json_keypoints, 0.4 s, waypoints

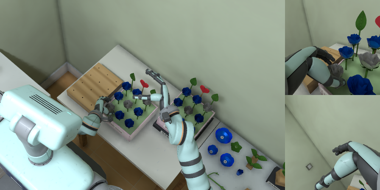R 370 -67 591, -24 96 -10, 96 26 12, 81, tips 13 -10 103, 18 89 104, 3 90 105. L 429 109 108, 64 -26 -72, -50 -86 -13, 51, tips 13 -7 105, 18 -71 106, 3 -70 105. Base. Camera -125 -348 1537, 43 23 -87, 63 -77 10
{"right": {"points": [399.9, -182.9, 603.2, 322.2, -80.1, 584.9, 418.7, -54.3, 596.6], "thumb": [12.6, -10.3, 103.3], "index": [17.8, 89.0, 104.3], "middle": [3.4, 89.6, 105.3]}, "left": {"points": [352.7, 140.4, 195.1, 411.7, 78.5, 103.7, 446.8, 139.3, 112.6], "thumb": [12.7, -7.0, 104.8], "index": [17.7, -70.6, 105.7], "middle": [3.1, -70.1, 105.1]}, "base": [0.0, 0.0, 0.000]}

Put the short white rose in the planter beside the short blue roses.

{"right": {"points": [399.8, -182.9, 603.4, 322.2, -80.1, 584.9, 418.7, -54.3, 596.6]}, "left": {"points": [336.9, 147.3, 219.6, 393.6, 81.4, 127.7, 433.3, 150.1, 137.7], "thumb": [12.8, -3.3, 104.7], "index": [17.7, -75.7, 105.7], "middle": [3.1, -76.2, 105.1]}, "base": [0.1, 0.2, 0.000]}
